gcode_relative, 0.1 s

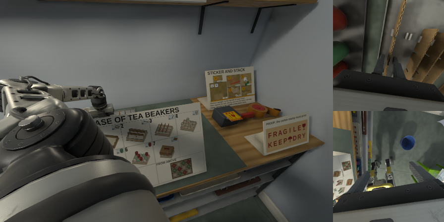R 358 -186 398, 0 0 -100, 0 -100 0, 110. L 145 705 36, 0 0 -100, 94 -35 0, 22. Base. Head 52 36. Camera 94 69 523, 49 63 -59, 79 -61 0

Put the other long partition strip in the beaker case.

T2 G91 G1 X0.0 Y0.0 Z0.0 A0.0 B0.0 C0.0 S0.3
